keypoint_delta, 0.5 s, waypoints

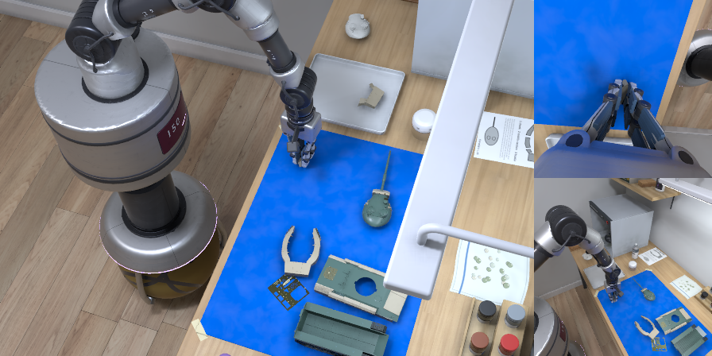R -36 1630 1155, 0 100 0, -88 0 47, 11. Camera 1657, -6 83 55, 100 8 0

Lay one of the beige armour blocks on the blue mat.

R500500500536499482465499519
